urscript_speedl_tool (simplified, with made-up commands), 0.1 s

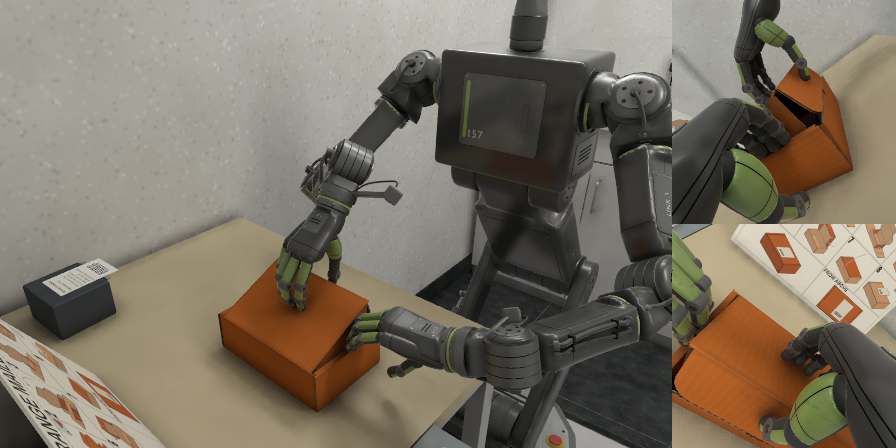R -40 489 732, -1 100 -2, -66 -2 -75, 63, tips 15 14 124, 20 91 125, 3 93 123, -13 88 121, -28 83 109. L 55 538 633, -48 81 33, 66 58 -47, 52, tips 15 -13 124, 21 -80 125, 4 -80 125, -13 -81 121, -28 -83 109. Base. Camera 1402, -1 44 90, 100 2 0

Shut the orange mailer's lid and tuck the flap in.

right: speedl(in_tool([-0.001, 0.009, 0.005, 0.00, 0.00, 0.00]), a=5)
right: rq_move(141)
right: set_thumb([0.005, 0.012, -0.002])
right: set_index([0.000, 0.000, 0.000])
right: set_middle([0.000, 0.000, 0.000])
right: set_ring([0.004, -0.011, 0.000])
right: set_little([0.000, 0.000, 0.000])
left: speedl(in_tool([-0.008, 0.002, 0.005, 0.00, 0.00, 0.00]), a=5)
left: rq_move(125)
left: set_thumb([0.000, 0.000, 0.000])
left: set_index([0.000, 0.000, 0.000])
left: set_middle([0.000, 0.000, 0.000])
left: set_ring([0.000, 0.000, 0.000])
left: set_little([0.000, 0.000, 0.000])
set_base([0.000, 0.000, 0.00])
